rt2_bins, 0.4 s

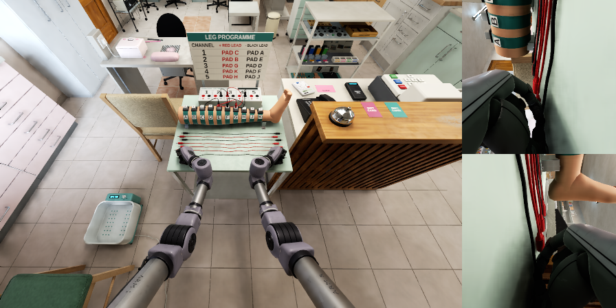R 638 -286 825, 2 -80 -60, 97 -14 21, 0, tips 15 35 107, 22 57 109, 5 43 70, -11 40 62, -27 38 56. L 639 285 825, 4 80 -60, -97 -10 -21, 0, tips 15 -35 108, 22 -56 109, 5 -44 71, -11 -40 63, -27 -38 57. Base. Head 0 60. Camera 227 0 1579, 50 0 -87, 0 -100 0

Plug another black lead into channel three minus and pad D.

0 128 128 129 129 129 128 254 128 128 128 128 128 128 128 128 126 128 128 126 128 128 126 128 128 130 127 128 128 254 128 128 128 128 129 128 128 128 126 128 128 126 128 128 126 128 128 128 128 128
